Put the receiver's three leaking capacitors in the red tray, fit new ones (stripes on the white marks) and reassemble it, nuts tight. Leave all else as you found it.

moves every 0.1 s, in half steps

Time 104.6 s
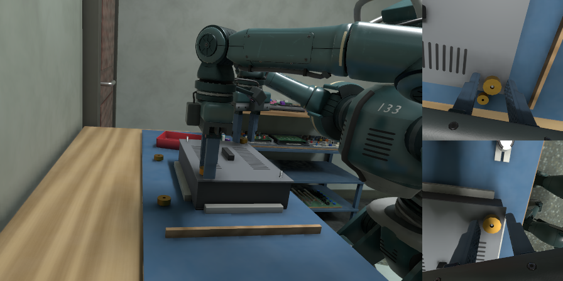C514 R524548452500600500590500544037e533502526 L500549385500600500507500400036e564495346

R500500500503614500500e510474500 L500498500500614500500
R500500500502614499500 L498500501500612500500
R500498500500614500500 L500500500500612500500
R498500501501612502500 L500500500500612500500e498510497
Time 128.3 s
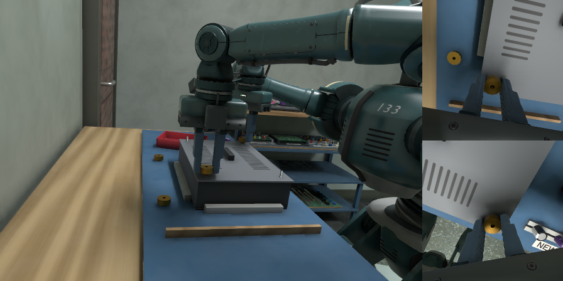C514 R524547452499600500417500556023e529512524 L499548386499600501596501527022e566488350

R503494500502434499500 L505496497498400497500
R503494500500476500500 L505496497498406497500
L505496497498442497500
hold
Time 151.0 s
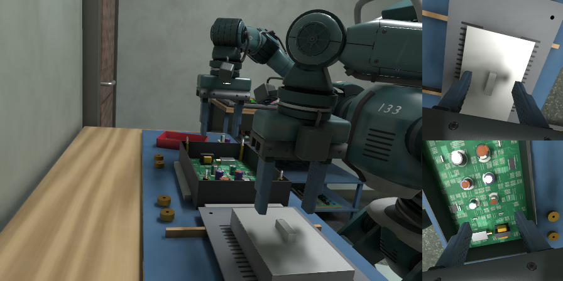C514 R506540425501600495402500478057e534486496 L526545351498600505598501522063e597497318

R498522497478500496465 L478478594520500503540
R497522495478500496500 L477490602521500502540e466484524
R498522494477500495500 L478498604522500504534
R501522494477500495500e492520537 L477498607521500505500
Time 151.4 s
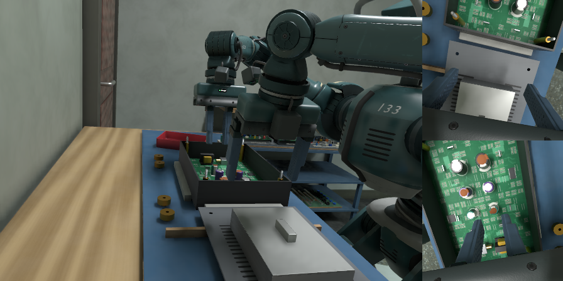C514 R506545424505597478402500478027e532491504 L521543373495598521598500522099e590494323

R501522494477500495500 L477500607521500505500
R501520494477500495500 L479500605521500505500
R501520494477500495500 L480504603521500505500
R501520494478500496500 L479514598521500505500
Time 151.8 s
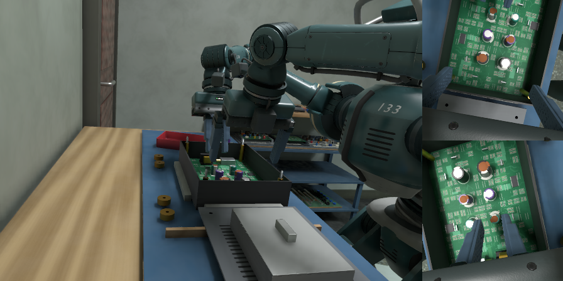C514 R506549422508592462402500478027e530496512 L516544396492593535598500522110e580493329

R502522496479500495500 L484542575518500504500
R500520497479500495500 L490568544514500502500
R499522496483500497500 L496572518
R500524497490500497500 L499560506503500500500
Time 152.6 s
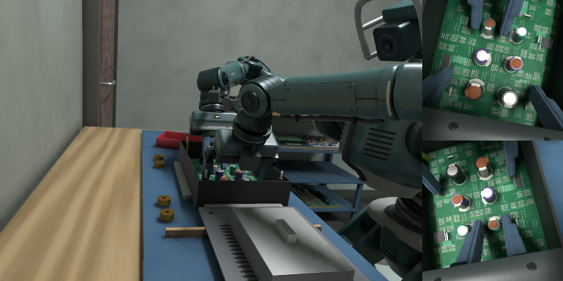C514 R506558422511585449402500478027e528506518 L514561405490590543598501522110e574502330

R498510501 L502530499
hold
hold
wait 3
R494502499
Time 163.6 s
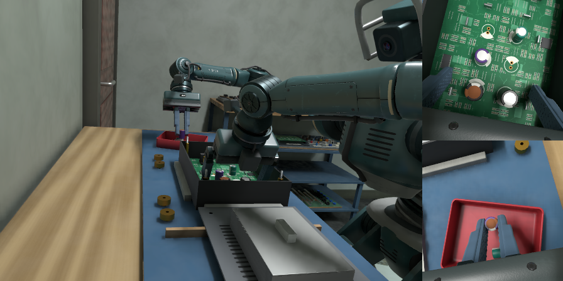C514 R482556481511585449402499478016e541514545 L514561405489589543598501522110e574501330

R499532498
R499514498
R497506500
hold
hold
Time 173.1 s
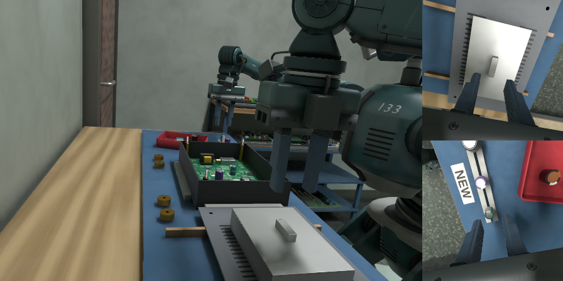C514 R513549504499600499402499478028e560510561 L527537345500600500598500522034e597493320

hold
hold
hold
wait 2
R503500500
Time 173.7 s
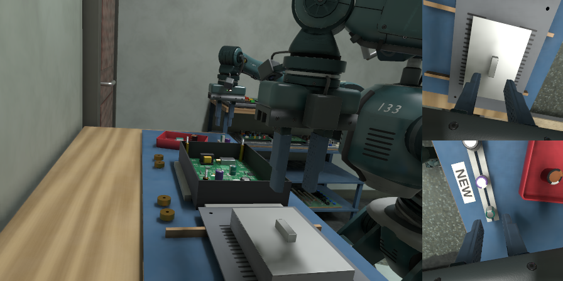C514 R513549504500600500402500478028e559510560 L527537345500600499598500522034e597493320

hold
R503500500
hold
hold
R501512502
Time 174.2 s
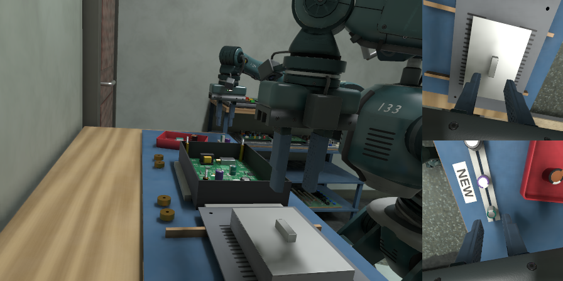C514 R514549504500600500402500478028e560510561 L527537345500600499598500522034e597493320

R503526505
R503540505
R501544502
R500538500
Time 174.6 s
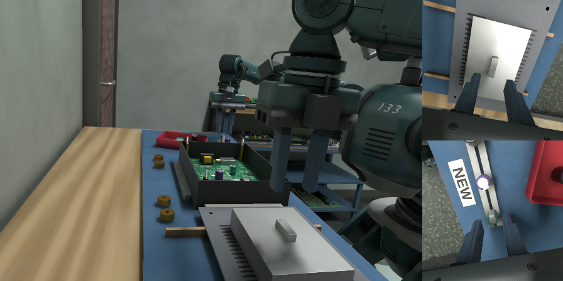C514 R514557505500600500402500478028e561513562 L527537345500600499598500522034e597493320

R502526499
R500512500
R500504500
hold
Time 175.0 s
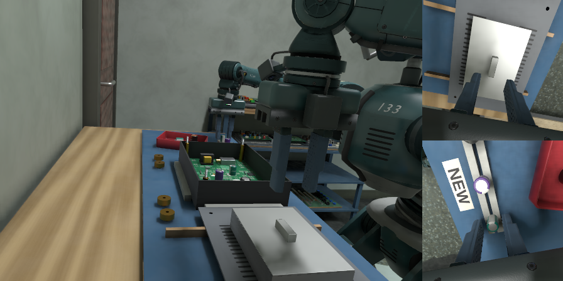C514 R514560504500600500402500478028e561514562 L527537345500600499598500522034e597493320

hold
R500500500500500500472
hold
hold
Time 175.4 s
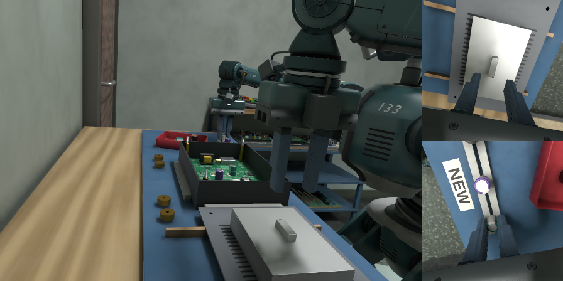C514 R514560504500600500402500478015e561514562 L527537345500600499598500522034e597493320

hold
R500496500
R500478500
R499454496e498480494
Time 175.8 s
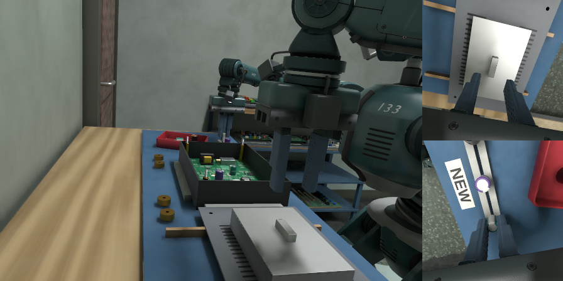C514 R514557504500600500402500478014e561514562 L527537345500600499598500522034e597493320

R495432479e486464483 Le502496503
R494424457e474452470
R492442430
R490466406
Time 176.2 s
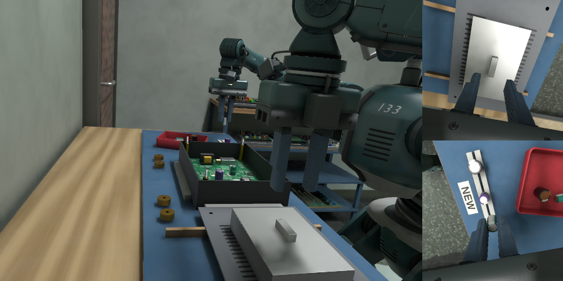C514 R513543493500600501402500478014e555504555 L527537345500600499598500522034e597493320

R489488395
R489496390
R491500391
R490502392
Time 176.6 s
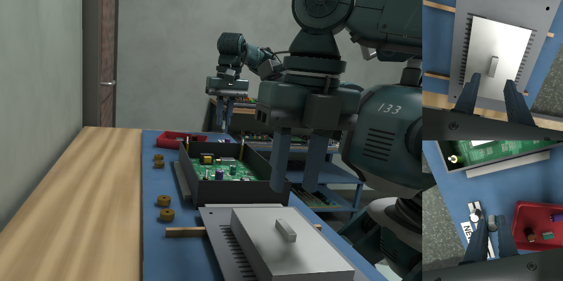C514 R511542469500600501402500478014e543496539 L527537345500600499598500522034e597493320

R490502392e460474413
R490502392e465476409
R490500392e469484404
R488502393498498501500e473492404
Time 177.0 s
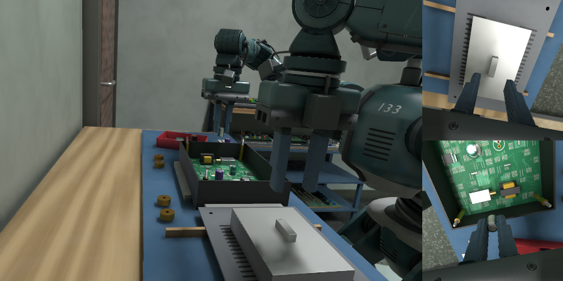C514 R509543445500600501402500478014e534492518 L527537345500600499598500522034e597493320

R488504393
R490510397
R494534411
R493556434
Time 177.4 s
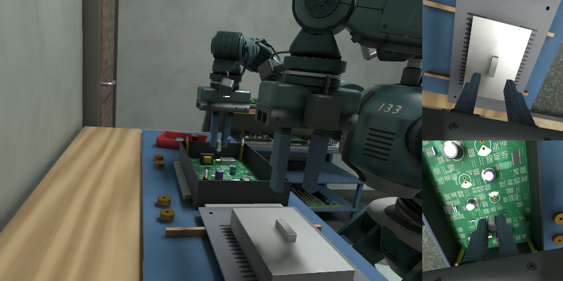C514 R507548425500600501403500477014e530493497 L527537345500600499598500522034e597493320

R495560465
R499548488
R501528502
R500510503
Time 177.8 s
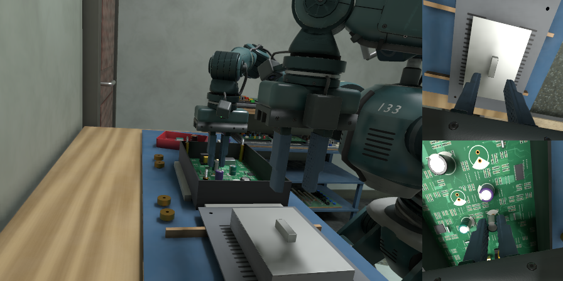C514 R506556422500600500403500478014e528497493 L527537345500600499598500522034e597493320

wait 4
R500498500
hold
hold
hold
R497504500
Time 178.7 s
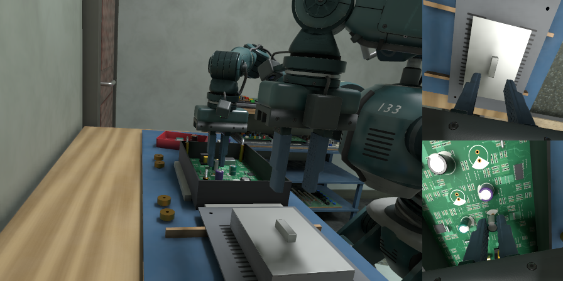C514 R506556422500600500403500477014e528497493 L527537345500600499598500522034e597493320

R497508500
R499510498
R500508500
R500508500
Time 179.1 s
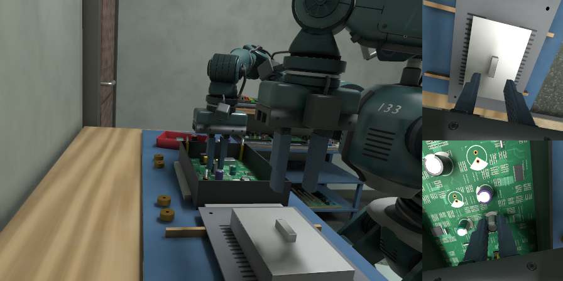C514 R506558422500600500403500477014e528498493 L527537345500600499598500522034e597493320

R500508500
R500510500
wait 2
R500504503
R500498503
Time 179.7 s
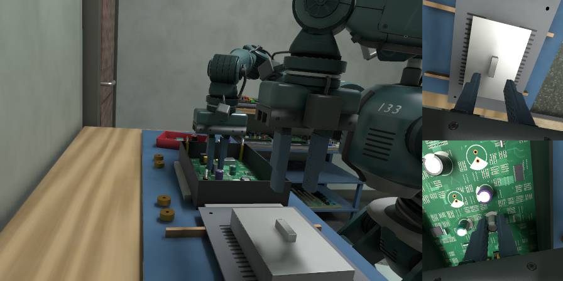C514 R506558422500600500403500478014e528498493 L527537345500600499598500522034e597493320

hold
hold
R500502500
R500506500
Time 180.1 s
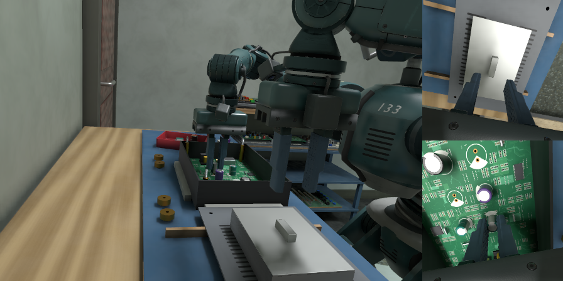C514 R506558422500600500403500477014e528498493 L527537345500600499598500522034e597493320

hold
hold
hold
R500508500
R500514500
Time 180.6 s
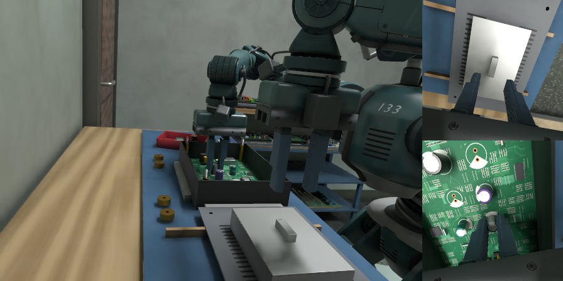C514 R506559422500600500403500478014e528499493 L527537345500600499598500522034e597493320

R500518500
R500522500
R500528500
R500534500
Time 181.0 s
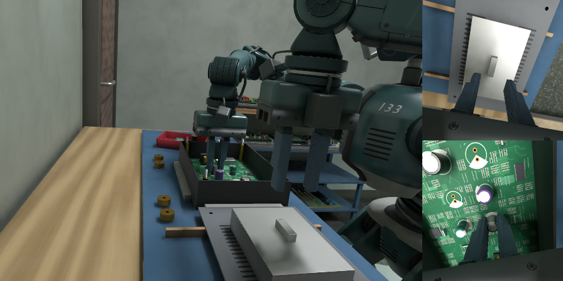C514 R506559422499600500403499478014e528499493 L527537345500600499598500522034e597493320

hold
hold
R500522500
R500512500
R500506500
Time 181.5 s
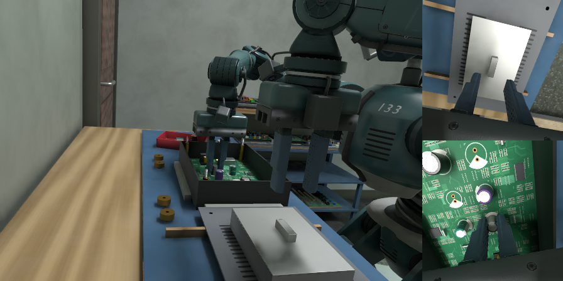C514 R506559422499600500403499478014e528499493 L527537345500600499598500522034e597493320

R500500500499500498512
hold
hold
hold
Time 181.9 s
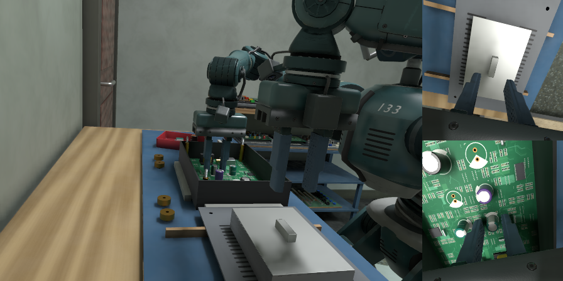C514 R506559422500600500403500478026e528499494 L527537345500600499598500522034e597493320

R500496500500498500503
R500476500500496500500
R500454503500486500500
R503436518500452500500
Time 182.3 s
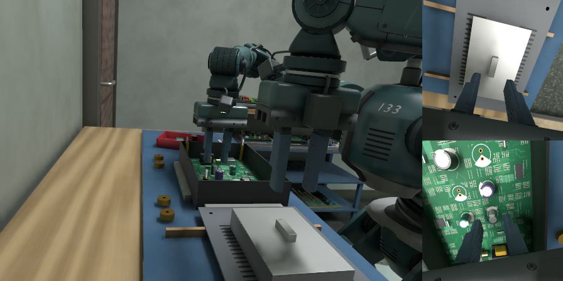C514 R506552423500600500405500468029e528497494 L527537345500600499598500522034e597493320

R505430538500416500500
R509446565500400500500
R513470584502398499500
R514488596502396499500
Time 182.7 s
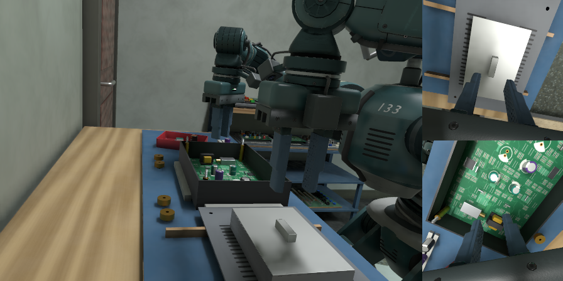C514 R508542438500600500451500413029e530496506 L527537345500600500598500522034e597493320

R514498596500396500500
R515500594499398498500
R515500594500398497500e524522586
R517500596502396499500
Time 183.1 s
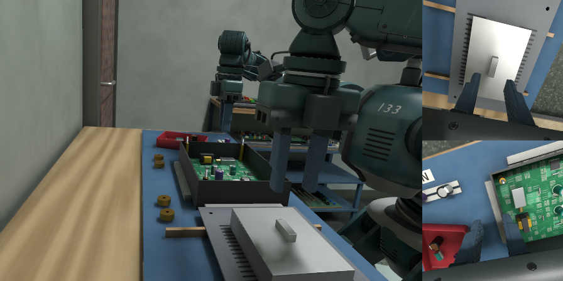C514 R511542459500600500526500403029e533501527 L527537345500600500598500522034e597493320

R514500593500396500500
R514500596500396500500
R514502596502398499500
R516510592502398499500
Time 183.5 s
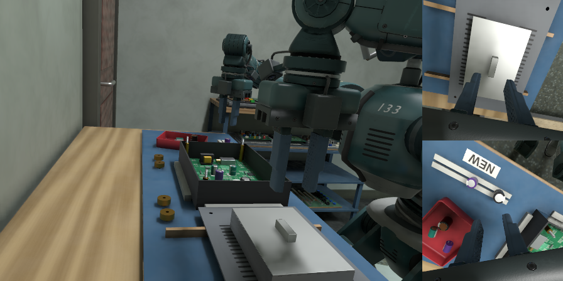C514 R515543479500600500586500448029e541508544 L527537345500600500598500522034e597493320

R514518586500396497500
R510528562499394498500e540526545
R504534534500404500500
R502524513500440500500
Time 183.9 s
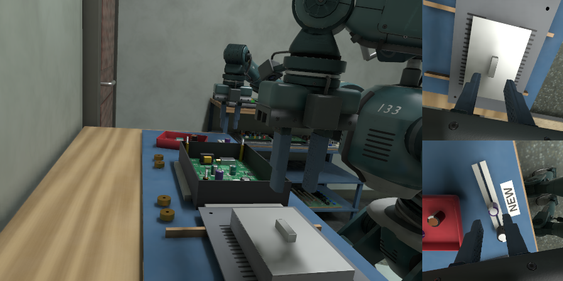C514 R517549491500600500598500518029e550515554 L527537345500600500598500522034e597493320

R500508503502478499500
R500500500
hold
R500502500
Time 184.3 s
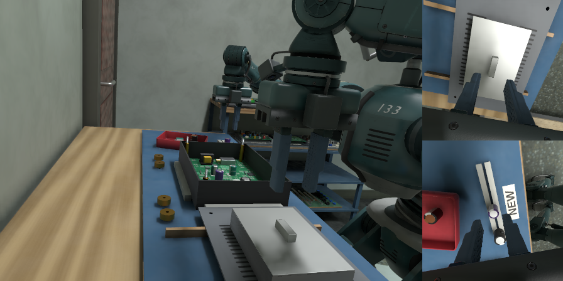C514 R517549491500600500597500522029e550516555 L527537345500600499598500522034e597493320

R502514499
R503526498
R502536499
R501542502
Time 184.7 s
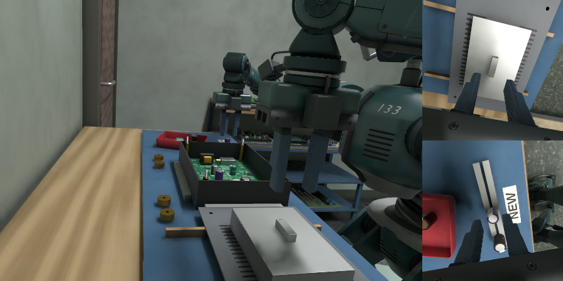C514 R517555491500600501598500522029e550517555 L527537345500600499598500522034e597493320

R503538500
R502526499
R499512498
R500504500
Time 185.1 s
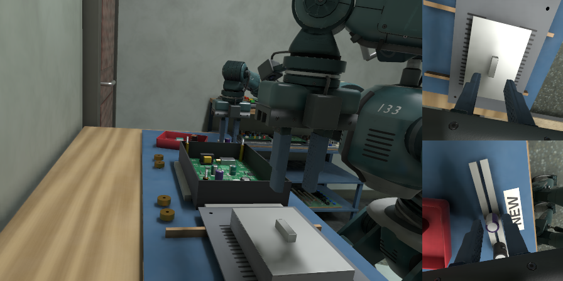C514 R517560491500600501598500522029e550519556 L527537345500600499598500522034e597493320

hold
hold
R500500500498500501471
hold
R500500500500500500500
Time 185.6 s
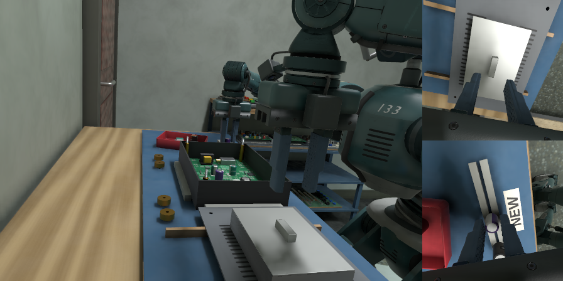C514 R517560491500600500598500522018e551520556 L527537345500600499598500522034e597493320

hold
hold
hold
R500496500
R500480500500502500500
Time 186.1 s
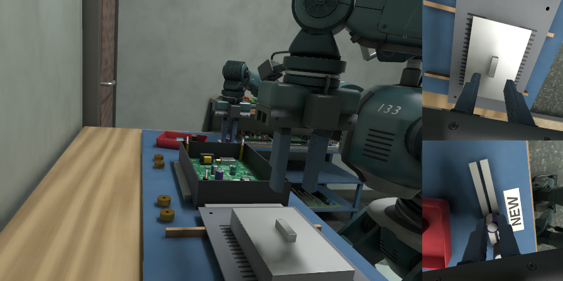C514 R517559491500600500598500522016e551520556 L527537345500600499598500522034e597493320

R499458496500504500500
R498436484500508500500
R499428467500510500500
R500438438500510500500e460458450
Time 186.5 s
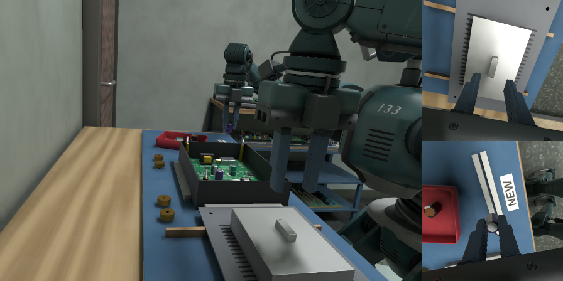C514 R517546486500600500599500516016e547515552 L527537345500600499598500522034e597493320

R502460413500510500500e451456434
R502482403500510500500
R503496400500512500500
R503502397500512500500
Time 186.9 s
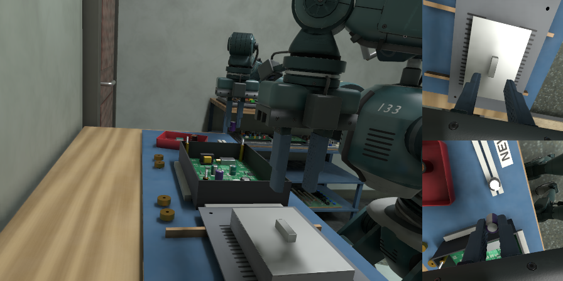C514 R518542464500600501600500508016e537507537 L527537345500600499598500522034e597493320

R502502396500510500500
R502502396498510501500
R503500397498510501500e475482412
R503500397498510501500e482480409
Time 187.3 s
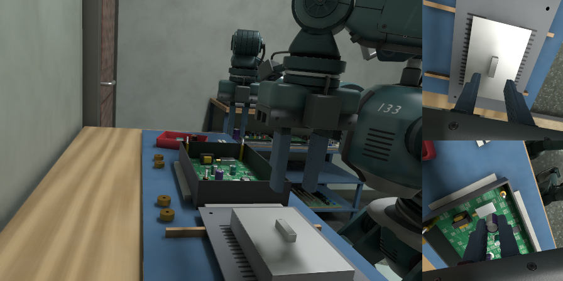C514 R518542442500600501600500500016e529503517 L527537345500600499598500522034e597493320

R503500400498510501500
R502506398498512501500
R502512403498512501500
R504534419500510500500
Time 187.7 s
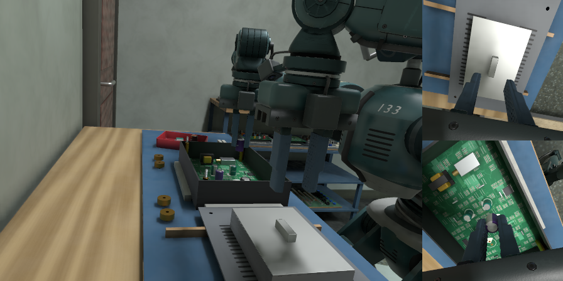C514 R519544420500600500600500491016e527501496 L527537345500600499598500522034e597493320

R502552440500508500500
R500556468498506501500
R500546490
R501526502
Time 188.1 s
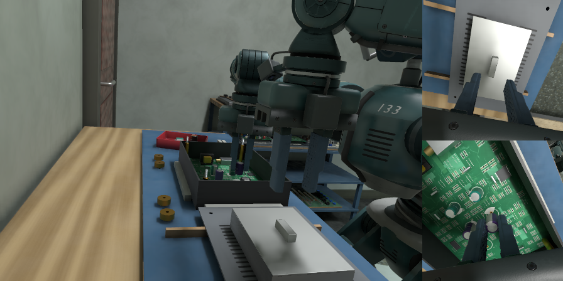C514 R519555414500600500599500488016e526506488 L527537345500600499598500522034e597493320

hold
R500500500
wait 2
R499502498
R498506497
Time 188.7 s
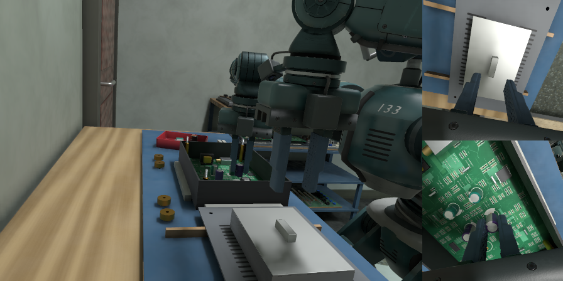C514 R519556414500600500599500488016e525507489 L527537345500600499598500522034e597493320

R499510498
R500510500
R500508500
R500508500
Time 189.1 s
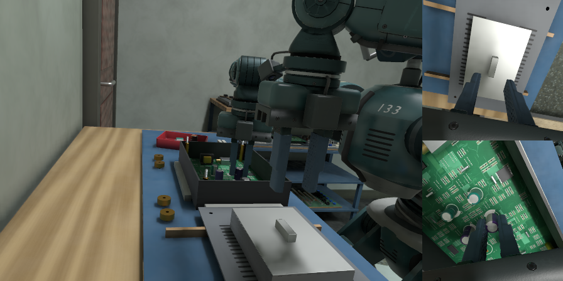C514 R519558414500600500599500488016e525508488 L527537345500600499598500522034e597493320

hold
R500502500
R500502500
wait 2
R500508500
R500514500
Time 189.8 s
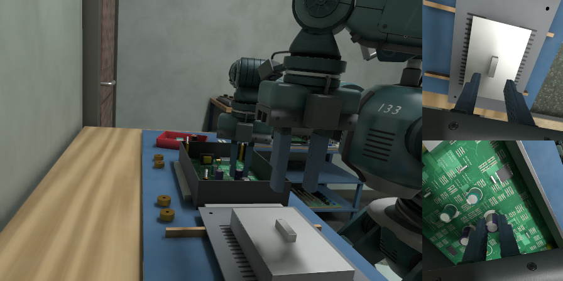C514 R519559414500600500599500488016e525508488 L527537345500600499598500522034e597493320

R500518500
R501522502
R501528502
R501534502
hold
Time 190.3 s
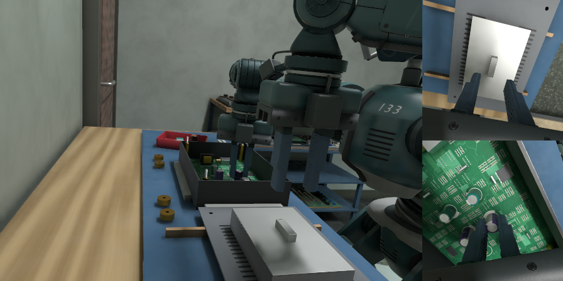C514 R519559414499600499599501488016e525509489 L527537345500600499598500522034e597493320

hold
R501522502
R501512502
R501506502
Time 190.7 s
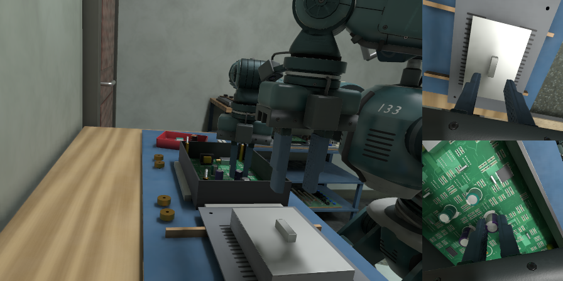C514 R519559414500600500599500488016e525509488 L527537345500600499598500522034e597493320

R500500500502500499512
hold
R500498500
hold
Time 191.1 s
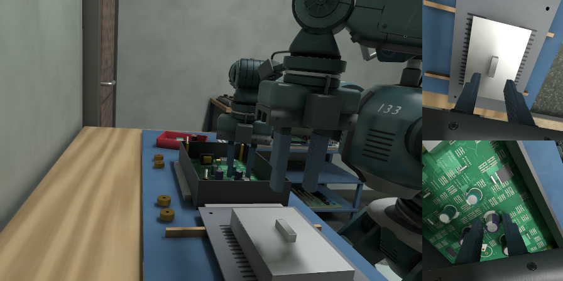C514 R519559414500600500599500488028e525509488 L527537345500600499598500522034e597493320

R500496500
R500480500
R500460503500508500505
R499442513500540500500
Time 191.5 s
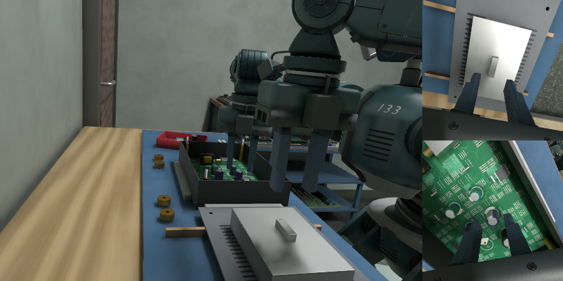C514 R519553414500600500598500482033e526506488 L527537345500600499598500522034e597493320

R499432530500574500500e512452528
R500444556500588500500e514454554
R501466578500592500500
R499484589500594500500
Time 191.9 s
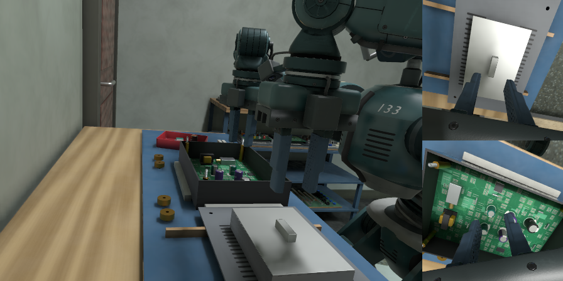C514 R519543428500600499566499425033e528498499 L527537345500600500598500522034e597493320

R500494590500592500500
R501500592502594499500
R500500590502594499500
R500500590503592500500
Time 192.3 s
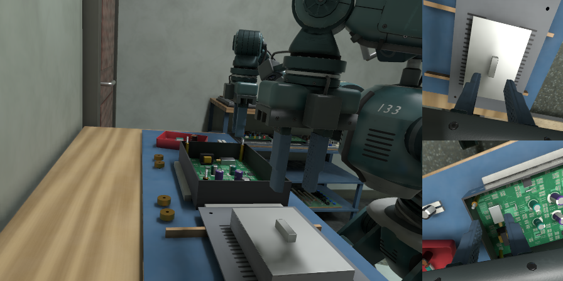C514 R519542447500600499502499400033e533496519 L527537345500600500598500522034e597493320

R500500590503592500500e537490579
R501500592502592499500e542494580
R502502589500592500500e544502576
R502512586502594499500
